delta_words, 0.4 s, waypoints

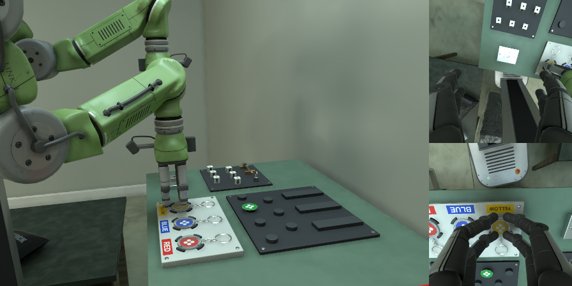R -98 293 670, 0 100 0, -21 0 98, 7, tips 19 -11 147, 18 12 146, -18 11 147, -18 -11 147. L -146 128 869, 0 100 0, 37 0 -93, 126, tips 18 74 147, 18 -74 147, -18 -74 147, -18 74 147. Base. Camera 319, -1 25 97, 100 3 0

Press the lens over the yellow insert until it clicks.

R left 4 down 9 near 1 tipaway 0 close 7t500506500i500493500m500494500r500506500 L right 0 B500500500
